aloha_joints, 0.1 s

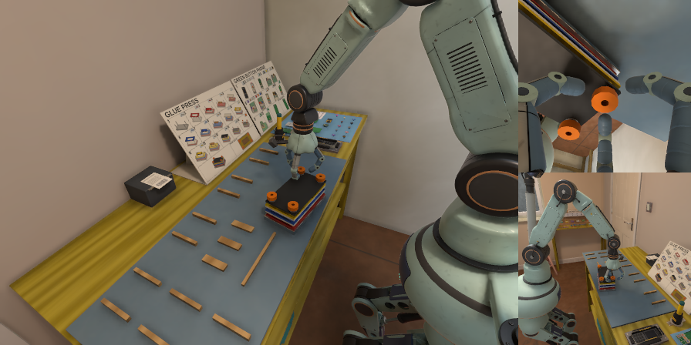R joints 15 18 116 4 37 69, 394 -109 95, 0 0 -100, 6 -100 0, 52, tips 0 -33 135, 30 17 137, -30 18 137. Torso joints 243. Base. Camera 160 536 575, 43 -70 -58, -87 -49 -5
[0.259, 0.317, 2.032, 0.069, 0.639, 1.202, 0.37, 0.000, -0.033, 0.135, 0.030, 0.017, 0.137, -0.030, 0.018, 0.137, 0.243, 0.000, 0.000, 0.000]

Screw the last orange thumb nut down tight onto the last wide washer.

[0.262, 0.256, 2.020, 0.064, 0.711, 1.206, 0.41, 0.000, -0.037, 0.138, 0.033, 0.019, 0.139, -0.033, 0.019, 0.139, 0.243, 0.000, 0.000, 0.000]
